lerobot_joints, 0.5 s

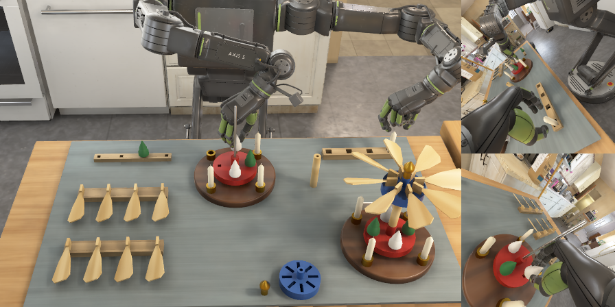R joints 107 -12 -102 78 87 -115 137, 437 55 107, -3 -13 -99, 57 -82 9, 12, tips 15 32 124, 24 60 125, 6 58 125, -10 43 56, -22 42 51. L joints 83 86 -73 83 126 -98 -82, 360 470 115, 0 0 -100, -9 100 0, 32, tips 15 -23 125, 23 -71 125, 6 -70 125, -10 -40 66, -22 -39 60. Torso joints 360. Base. Camera 1512 104 1008, -75 -4 -66, -6 100 0
{"right_j1.pos": 107.1, "right_j2.pos": -12.2, "right_j3.pos": -102.0, "right_j4.pos": 77.8, "right_j5.pos": 87.2, "right_j6.pos": -114.8, "right_j7.pos": 137.0, "right_grip.pos": 13, "right_thumb_x.pos": 15.2, "right_thumb_y.pos": 31.8, "right_thumb_z.pos": 123.6, "right_index_x.pos": 23.7, "right_index_y.pos": 60.2, "right_index_z.pos": 124.9, "right_middle_x.pos": 6.0, "right_middle_y.pos": 57.7, "right_middle_z.pos": 124.9, "right_ring_x.pos": -10.0, "right_ring_y.pos": 42.6, "right_ring_z.pos": 56.0, "right_little_x.pos": -21.8, "right_little_y.pos": 41.8, "right_little_z.pos": 51.0, "left_j1.pos": 83.2, "left_j2.pos": 86.4, "left_j3.pos": -72.7, "left_j4.pos": 83.1, "left_j5.pos": 125.7, "left_j6.pos": -97.5, "left_j7.pos": -82.3, "left_grip.pos": 34, "left_thumb_x.pos": 15.1, "left_thumb_y.pos": -23.2, "left_thumb_z.pos": 124.5, "left_index_x.pos": 23.4, "left_index_y.pos": -70.7, "left_index_z.pos": 125.1, "left_middle_x.pos": 6.0, "left_middle_y.pos": -70.4, "left_middle_z.pos": 125.1, "left_ring_x.pos": -9.8, "left_ring_y.pos": -40.3, "left_ring_z.pos": 65.6, "left_little_x.pos": -21.5, "left_little_y.pos": -39.2, "left_little_z.pos": 59.7, "t1.pos": 359.9, "forward.pos": 0.0, "left.pos": 0.0, "turn_left.pos": 0.0}

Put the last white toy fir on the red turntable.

{"right_j1.pos": 107.1, "right_j2.pos": -12.2, "right_j3.pos": -102.0, "right_j4.pos": 77.8, "right_j5.pos": 87.2, "right_j6.pos": -114.8, "right_j7.pos": 137.0, "right_grip.pos": 0, "right_thumb_x.pos": 16.3, "right_thumb_y.pos": 44.6, "right_thumb_z.pos": 119.7, "right_index_x.pos": 22.7, "right_index_y.pos": 53.7, "right_index_z.pos": 122.8, "right_middle_x.pos": 5.5, "right_middle_y.pos": 51.7, "right_middle_z.pos": 122.0, "right_ring_x.pos": -10.2, "right_ring_y.pos": 42.9, "right_ring_z.pos": 55.7, "right_little_x.pos": -21.5, "right_little_y.pos": 41.7, "right_little_z.pos": 51.0, "left_j1.pos": 82.7, "left_j2.pos": 86.7, "left_j3.pos": -73.0, "left_j4.pos": 83.5, "left_j5.pos": 125.7, "left_j6.pos": -96.9, "left_j7.pos": -82.7, "left_grip.pos": 33, "left_thumb_x.pos": 15.1, "left_thumb_y.pos": -22.9, "left_thumb_z.pos": 124.5, "left_index_x.pos": 23.4, "left_index_y.pos": -71.2, "left_index_z.pos": 125.1, "left_middle_x.pos": 6.0, "left_middle_y.pos": -70.3, "left_middle_z.pos": 125.1, "left_ring_x.pos": -9.9, "left_ring_y.pos": -40.3, "left_ring_z.pos": 65.5, "left_little_x.pos": -21.1, "left_little_y.pos": -39.3, "left_little_z.pos": 59.2, "t1.pos": 359.9, "forward.pos": 0.0, "left.pos": 0.0, "turn_left.pos": 0.0}
